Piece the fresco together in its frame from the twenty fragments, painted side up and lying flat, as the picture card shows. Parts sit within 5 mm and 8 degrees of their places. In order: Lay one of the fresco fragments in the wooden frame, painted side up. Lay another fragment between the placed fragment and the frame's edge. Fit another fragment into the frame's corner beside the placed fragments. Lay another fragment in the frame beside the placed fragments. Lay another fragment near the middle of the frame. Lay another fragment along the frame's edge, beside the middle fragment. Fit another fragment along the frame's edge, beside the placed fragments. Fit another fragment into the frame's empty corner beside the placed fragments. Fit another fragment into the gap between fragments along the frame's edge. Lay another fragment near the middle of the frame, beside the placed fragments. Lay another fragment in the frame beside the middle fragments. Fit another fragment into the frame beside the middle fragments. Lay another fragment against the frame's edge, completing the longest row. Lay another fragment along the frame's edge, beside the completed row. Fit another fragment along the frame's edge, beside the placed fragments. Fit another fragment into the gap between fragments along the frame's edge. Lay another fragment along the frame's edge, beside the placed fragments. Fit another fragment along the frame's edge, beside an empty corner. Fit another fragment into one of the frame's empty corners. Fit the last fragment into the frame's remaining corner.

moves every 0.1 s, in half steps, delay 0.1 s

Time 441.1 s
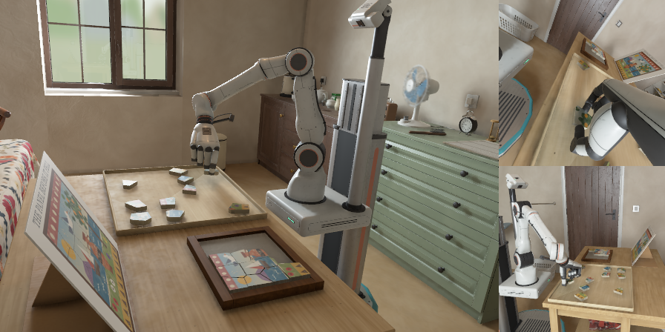C517 R470619615500600497517497402019t524539654i524595656m509563589r486560580l469560572e549509629

R519484414500524500500
R523488392500530500500
R524494382499534502500
R527496381499536504500
R527496379497536503500
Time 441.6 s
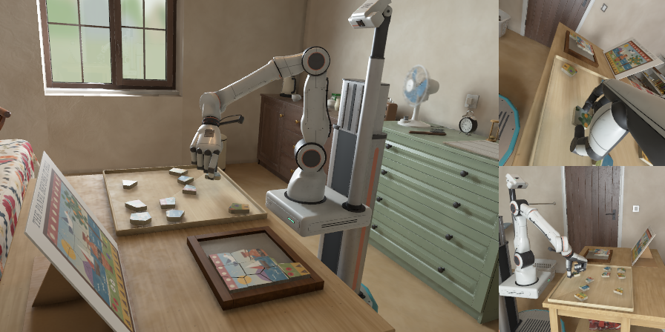C517 R475617592501600499494499400019t524539654i524595656m509564589r486561579l469560572e564507624

R525496378497534503500
R524498382497534503500
R525496386494534505500
R524496396494530505500
R520496408495526503500
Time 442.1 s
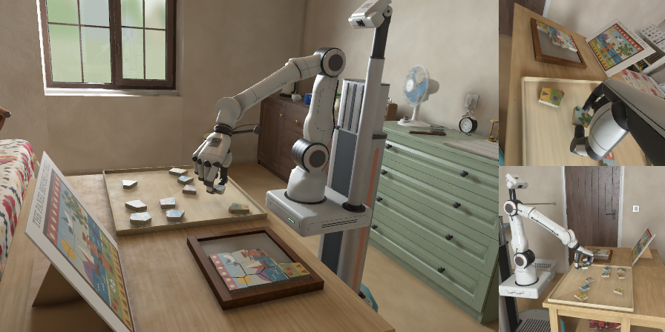C517 R482617559501600500462500407019t524539654i524595656m509564589r486561579l469560572e575507628

R516496423495522503500
R515496431495520503500
R515498433495520503500
R515498433497520503500
R513496437497518501500
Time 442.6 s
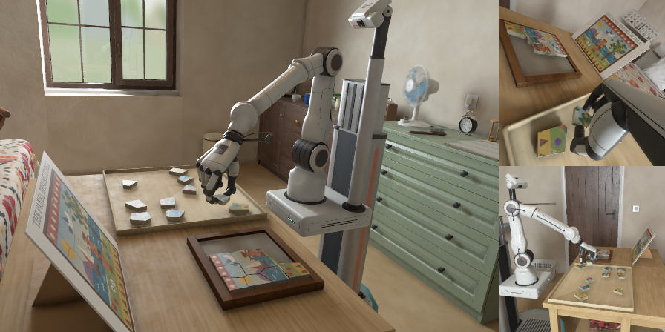C517 R487617536500600499441499419019t524539654i524595656m509564589r486561579l469560572e571507628

R512496441497516501500
R510496440497516501500
R513496437497516501500
R512496435497518501500
R512498435497520501500
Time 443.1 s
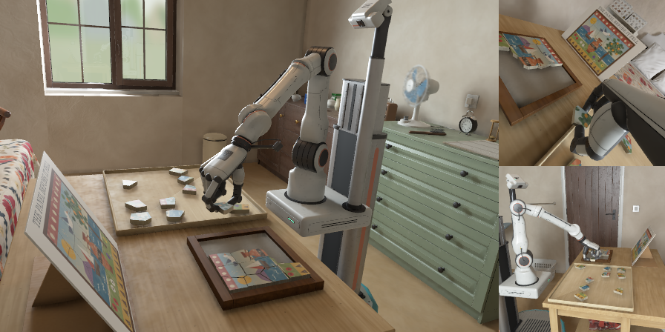C517 R490616520499600499430499428019t524539654i524595656m509564589r486561579l469560572e566507623

R514498429497522501500
R518498407497526501500
R522500390499532502500
R523504388500532500500
R521508400497528501500
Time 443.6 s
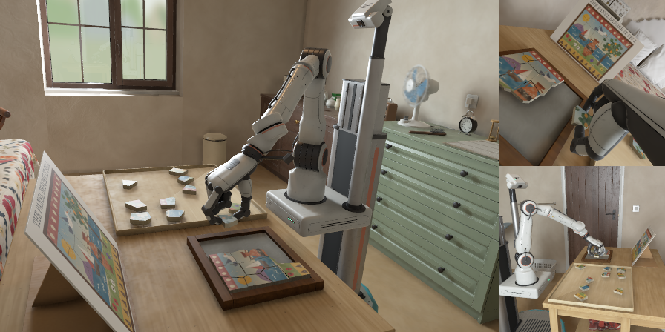C517 R495617497498600499415498447019t524539654i524595656m509564589r486561579l469560572e559509606

R516510423497522501500
R510508447497516501500
R505502470497508501500
R504500489498504499500
R501498498
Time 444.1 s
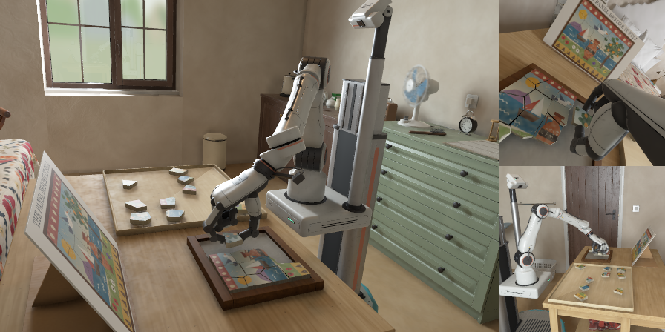C517 R499619478498600499407498464019t524539654i524595656m509564589r486561579l469560572e556515588

hold
hold
R501498503
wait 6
R499496504
hold
